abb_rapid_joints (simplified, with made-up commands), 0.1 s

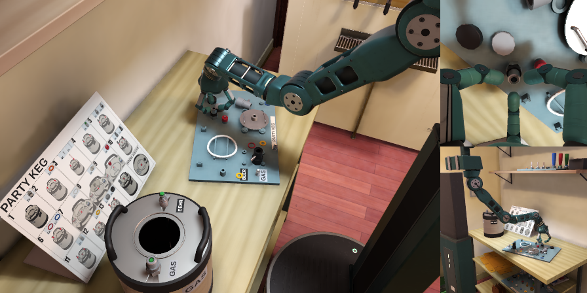R joints 27 32 60 -26 -61 -138, 536 -278 853, 0 0 -100, -45 89 0, 31, tips 0 -24 136, 21 12 137, -21 12 136. Torso joints 743. Base. Camera 321 665 1705, 14 -67 -73, -98 -20 0
MoveAbsJ [26.9,32.3,60.2,-25.6,-60.8,-137.7], v10, fine, tool0;
g_MoveTo 31.2;
Set_thumb [0.0,-23.8,136.0];
Set_index [20.6,11.9,136.7];
Set_middle [-20.8,12.0,136.3];
Set_torso [743.3];
Set_base [0.0,0.0,0.0];

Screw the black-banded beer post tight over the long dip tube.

MoveAbsJ [27.1,32.5,56.0,-25.7,-56.6,-137.5], v200, fine, tool0;
g_MoveTo 31.0;
Set_thumb [0.0,-23.0,136.0];
Set_index [20.1,11.5,136.6];
Set_middle [-20.0,11.7,136.2];
Set_base [-0.1,0.0,0.0];
